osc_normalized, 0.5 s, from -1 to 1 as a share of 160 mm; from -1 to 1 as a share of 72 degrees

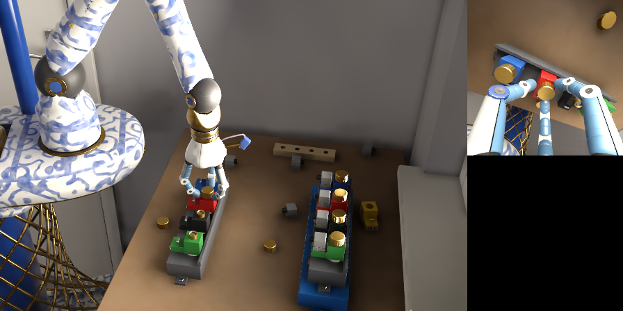R 374 -171 920, 1 1 -100, -38 -92 -1, 35, tips 0 -25 147, 22 12 147, -22 12 147. Base. Camera 301 -1218 1758, 10 81 -58, 99 -13 0

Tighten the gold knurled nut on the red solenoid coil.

[-0.001, -0.003, 0.000, -0.008, -0.007, 0.811, 0.51, 0.000, 0.000, 0.000, 0.000, 0.000, 0.000, 0.000, 0.000, 0.000, 0.000, 0.000, 0.000]
